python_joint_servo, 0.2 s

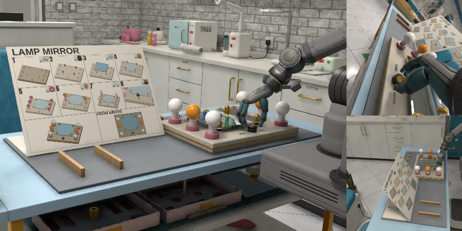R joints 97 48 92 141 -28 30 -48, 352 43 909, 0 0 -100, 48 88 0, 34, tips 12 16 104, 20 62 105, 5 62 105. Torso joints 539. Base. Camera -549 951 1234, 80 -55 -24, -56 -83 4
arm.servo_j([1.692, 0.841, 1.611, 2.455, -0.495, 0.516, -0.841])
arm.gripper.move(0.034)
arm.move_thumb(0.012, 0.016, 0.104)
arm.move_index(0.020, 0.062, 0.105)
arm.move_middle(0.005, 0.062, 0.105)
torso.move(0.539)
base.move(0.000, 0.000, 0.000)

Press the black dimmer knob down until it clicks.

arm.servo_j([1.693, 0.899, 1.632, 2.452, -0.476, 0.496, -0.852])
arm.gripper.move(0.036)
arm.move_thumb(0.013, 0.015, 0.104)
arm.move_index(0.020, 0.063, 0.105)
arm.move_middle(0.005, 0.063, 0.105)
